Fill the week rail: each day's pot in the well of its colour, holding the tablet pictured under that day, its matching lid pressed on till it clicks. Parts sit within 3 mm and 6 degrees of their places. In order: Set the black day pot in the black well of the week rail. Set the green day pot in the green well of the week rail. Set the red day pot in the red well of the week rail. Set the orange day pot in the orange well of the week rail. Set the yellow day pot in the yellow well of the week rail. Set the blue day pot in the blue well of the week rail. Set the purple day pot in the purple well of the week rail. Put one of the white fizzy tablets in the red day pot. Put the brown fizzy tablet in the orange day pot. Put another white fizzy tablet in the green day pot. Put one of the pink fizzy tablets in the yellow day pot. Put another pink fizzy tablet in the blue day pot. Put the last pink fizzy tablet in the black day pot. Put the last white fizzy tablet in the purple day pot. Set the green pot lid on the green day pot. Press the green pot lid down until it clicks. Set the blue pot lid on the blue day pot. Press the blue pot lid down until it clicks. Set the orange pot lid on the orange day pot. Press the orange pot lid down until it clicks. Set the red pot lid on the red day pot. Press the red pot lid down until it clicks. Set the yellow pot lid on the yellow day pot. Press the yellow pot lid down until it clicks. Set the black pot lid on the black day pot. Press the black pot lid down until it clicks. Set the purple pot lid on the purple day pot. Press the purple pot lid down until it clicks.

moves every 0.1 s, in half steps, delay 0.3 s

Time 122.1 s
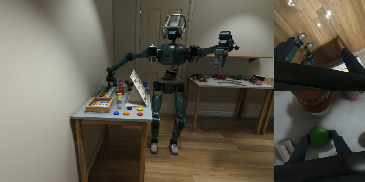C517 R421631710506596527598500479047e479538713 L650541530500600500424500435110e691502590

hold
R500500500500500500495
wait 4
R501500502
hold
hold
hold
R500470500e513486514
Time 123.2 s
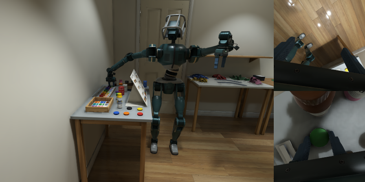C517 R421631711506596527598500479043e479538713 L650541530500600500424500435110e691502590

R500438496
R499428471500498500500
R497442439500496500500
R494466414500494500500e477482480
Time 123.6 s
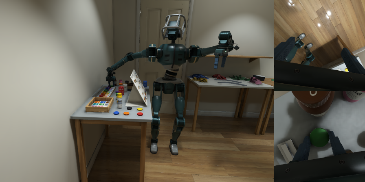C517 R421625710506596527598500479043e480535715 L649541530500600500424500435110e691502590

R492484402500492500500e469498468
R491494393500492500500e466506461
R491496393499492498500e462506454
R491496395499492498500e462504449
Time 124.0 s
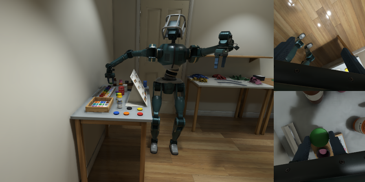C517 R420617695504596527599500483043e477530712 L650541530500600500424500435110e691502590

R492496393500492500500e461502443
R491498395500492500500e461504439
R491496395498492501500e461502434
R493496399500492500500e468498433
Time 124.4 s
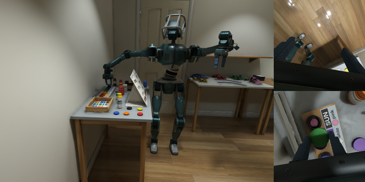C517 R418616672503596528599500489043e468531701 L650541530500600500424500435110e691502590

R493498403500492500500e470496430
R493508421500494500500
R495520444500496500500
R498522472
